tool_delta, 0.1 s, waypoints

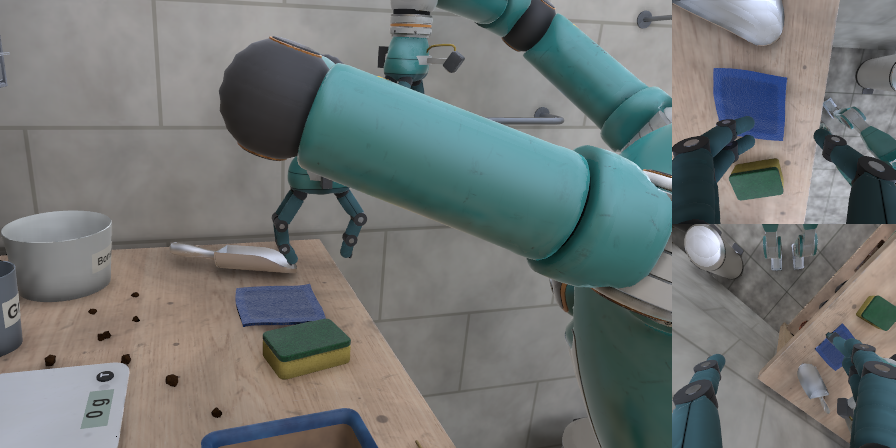R 106 142 843, 0 100 0, -51 0 -86, 126, tips 0 -75 146, 12 74 147, -12 74 147. L -14 291 752, 0 100 0, 97 0 25, 65, tips 0 42 146, 12 -40 146, -12 -40 146. Camera 380, 1 32 95, 100 -4 0

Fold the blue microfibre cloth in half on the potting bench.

R500500500 L500499500500501500499t500500500i500500499m500500499
